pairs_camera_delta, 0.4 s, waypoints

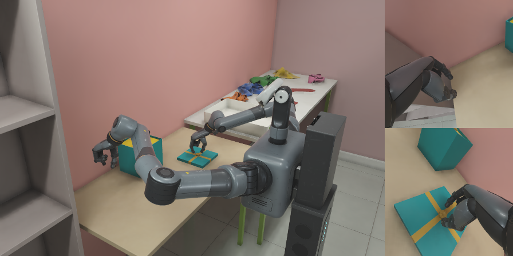R 30 125 1892, -1 91 42, -99 -7 12, 16, tips 17 24 123, 26 69 125, 6 43 75, -13 40 66. L -345 146 1372, -1 91 42, 94 15 -30, 16, tips 17 -24 124, 26 -69 125, 6 -43 75, -13 -40 66. Base. Camera 1698, 1 -91 -42

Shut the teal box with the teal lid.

R: position x=+0 y=+11 z=+6 grip=+1 thumb thumb_x=+0 thumb_y=+0 thumb_z=+0 index index_x=+0 index_y=+0 index_z=+0 middle middle_x=+0 middle_y=+0 middle_z=-1 ring ring_x=+0 ring_y=+0 ring_z=+0 | L: position x=+0 y=+0 z=+0 grip=+1 thumb thumb_x=+0 thumb_y=+0 thumb_z=+0 index index_x=+0 index_y=+1 index_z=+0 middle middle_x=+0 middle_y=+0 middle_z=+0 ring ring_x=+0 ring_y=+0 ring_z=+0
